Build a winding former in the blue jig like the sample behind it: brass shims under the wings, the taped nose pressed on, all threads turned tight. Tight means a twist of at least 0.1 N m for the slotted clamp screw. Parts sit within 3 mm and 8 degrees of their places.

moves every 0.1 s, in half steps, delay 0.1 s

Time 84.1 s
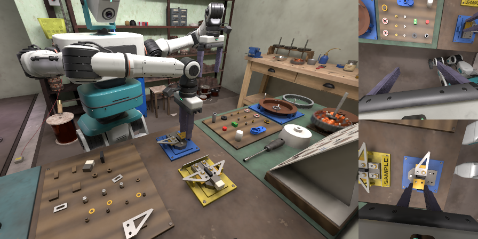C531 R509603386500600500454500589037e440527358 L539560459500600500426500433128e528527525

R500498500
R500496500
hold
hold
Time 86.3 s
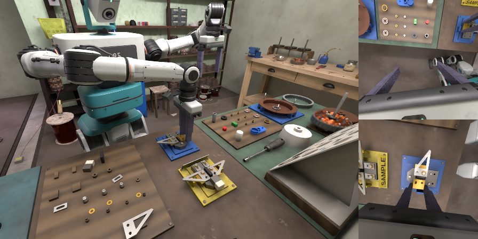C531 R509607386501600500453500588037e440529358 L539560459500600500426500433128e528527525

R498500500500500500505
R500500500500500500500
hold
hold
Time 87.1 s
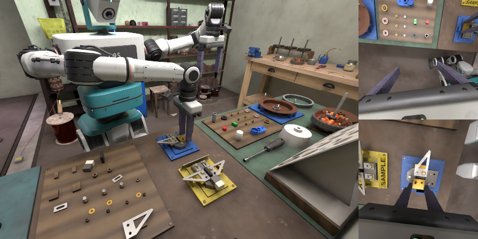C531 R509607386500600500453500588042e440529358 L539560459500600500426500433128e528527525

R500474500
R497470494500500500509
R492468477
R484472454
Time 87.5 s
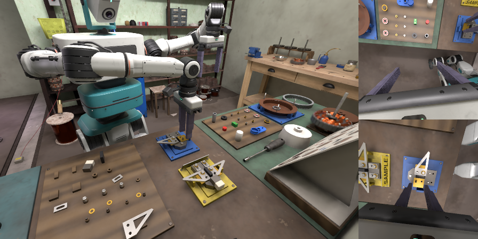C531 R509602386500600500453500588042e439526357 L539560459500600500426500433128e528527525

R472476429
R464482408
R459488396
R458494390
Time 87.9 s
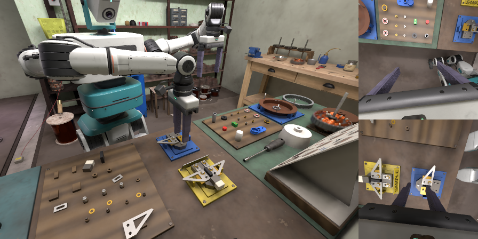C531 R503596371500600500453500588051e432524348 L539560459500600500426500433128e528527525

R458496390
R458500390500498502500
R456500390
R456502390
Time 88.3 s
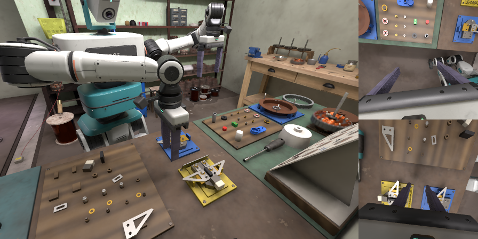C531 R494595347500600500453500588051e419524337 L539560459500600500426500433128e528527525

R458504390
R458506390
R458508390
R461514398
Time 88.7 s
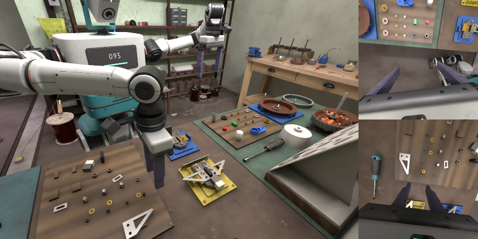C531 R484596323500600501452499588051e410526331 L539560459500600500426500433128e528527525

R465518415
R475522438
R485524461
R494522479498498500500
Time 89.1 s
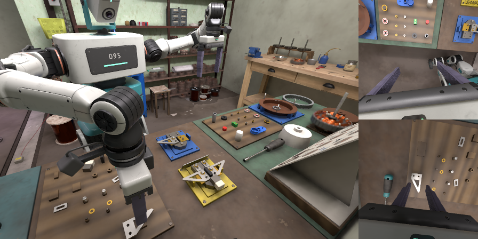C531 R477600304500600501452499588051e406530329 L539560459500600500426500433128e528527525

R499514492
R500508498
hold
hold
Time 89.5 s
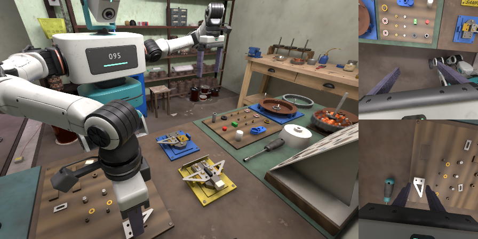C531 R476603301500600500451500587051e406531329 L539560459500600500426500433128e528527525

hold
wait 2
R502508502500502500500
R502516504
R502526504
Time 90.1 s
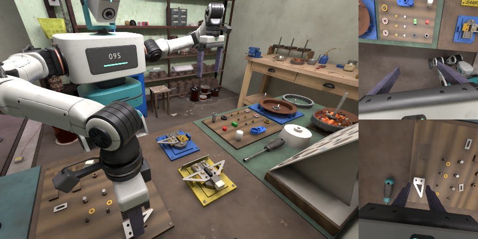C531 R476604302500600500452500588051e406532329 L539560459500600500426500433128e528527525

R500528500
R500522500
R500514500
R500506500
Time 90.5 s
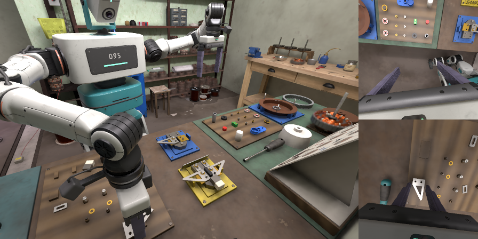C531 R476609302500600500452500588051e406534329 L539560459500600500426500433128e528527525

hold
R500500500500500500460
R500500500500500500460
R500500500500500500460
hold
R500498500500500500460
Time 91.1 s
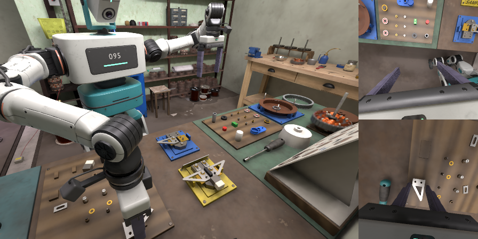C531 R476610302500600500452500588047e407535329 L539560459500600500426500433128e528527525

R500498500500500500490
R500500500500500500490
R500500500500500500490
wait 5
R500492500
R500484500
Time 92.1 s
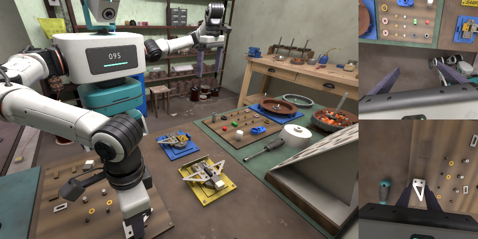C531 R476610302500600500452500588040e407535329 L539560459500600500426500433128e528527525

R500472500
R500464502
R505458514e502474502
R513458533e502472504
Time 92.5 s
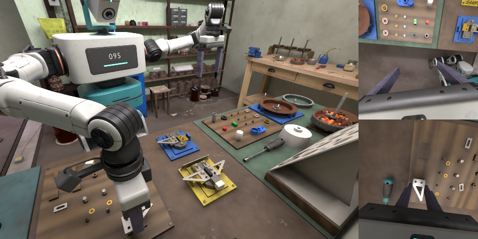C531 R476603302500600500452500588040e406532329 L539560459500600500426500433128e528527525

R523464560e505472507
R533470585
R539478602
R543486608
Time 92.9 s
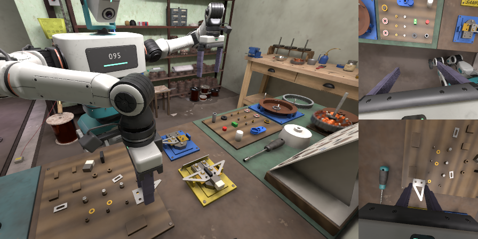C531 R482596317500600499452500588040e407526330 L539560459500600500426500433128e528527525

R544492610
R542496610
R542498610
R542498610
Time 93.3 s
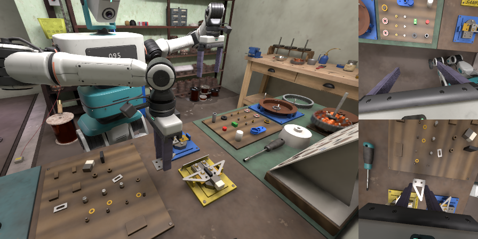C531 R491594341499600499452500588040e416524335 L539560459500600500426500433128e528527525

R544500610
R544504610
R542508610
R541510606
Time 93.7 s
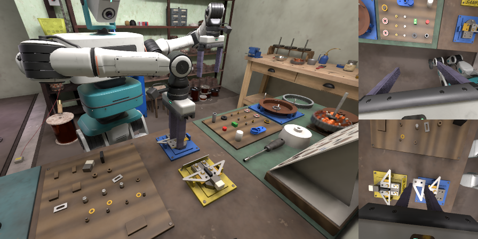C531 R501595366499600500452500588040e428523344 L539560459500600500426500433128e528527525

R536514592
R527518575
R518522548
R512522525
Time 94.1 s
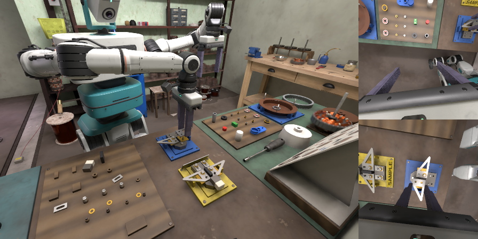C531 R508598385499600500452500588040e438525356 L539560459500600500426500433128e528527525

R505516510
R500510502
hold
hold
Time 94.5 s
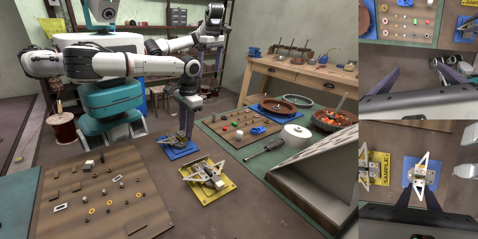C531 R509602387500600500452500588040e440527358 L539560459500600500426500433128e528527525

R500500500
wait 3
R502502500500498500500
R502504500
R502508500500498500500
R500510498
